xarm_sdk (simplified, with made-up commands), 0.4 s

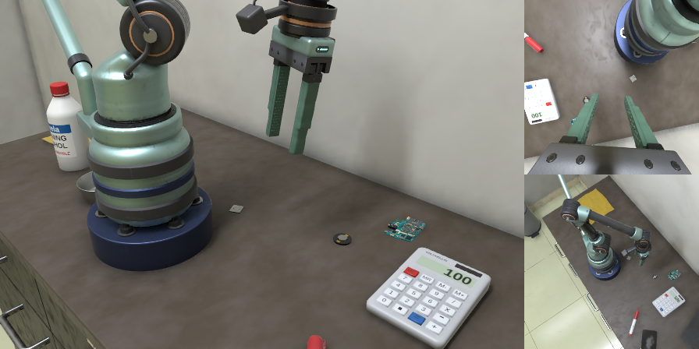R 166 -100 1014, -14 8 -99, 5 100 8, 48. Camera -177 -571 1262, 48 74 -47, 83 -55 -2
arm.set_servo_cartesian([166.3, -100.1, 1014.1, 175.6, -8.0, 177.9])
arm.set_gripper_position(510)

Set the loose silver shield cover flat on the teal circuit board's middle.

arm.set_servo_cartesian([149.6, -49.5, 965.4, 173.6, -22.4, 178.2])
arm.set_gripper_position(457)
